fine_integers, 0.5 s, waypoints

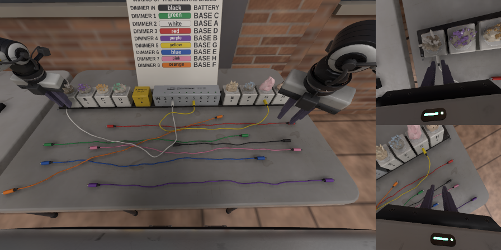R 453 -322 147, 23 -18 -96, -61 -80 0, 26. L 596 526 68, 22 17 -96, 4 -99 -17, 19. Base. Head 0 53. Camera 145 0 509, 61 0 -80, 0 -100 0
45342,-32221,14698,28559,-9629,4319,2568,59601,52603,6789,-29514,-255,-3299,1893,0,0,0,14,9189

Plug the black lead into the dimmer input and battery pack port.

45300,-32768,14053,27531,-11404,4350,2568,55207,47402,11835,-29258,-3773,-3295,2593,0,-1,-1,39,9186
